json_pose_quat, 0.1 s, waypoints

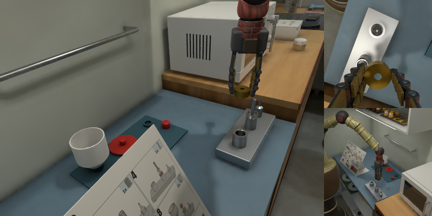R 344 -526 193, 1 0 -100, 99 15 1, 47. Base. Camera 339 135 524, 34 -78 -53, -93 -35 -8
{"arm": {"position": [0.344, -0.526, 0.193], "rotation": [0.002, 0.651, 0.759, 0.004], "gripper": 0.047}, "base": [0.000, 0.000, 0.000]}

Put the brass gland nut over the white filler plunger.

{"arm": {"position": [0.322, -0.532, 0.200], "rotation": [-0.002, 0.658, 0.753, -0.001], "gripper": 0.043}}
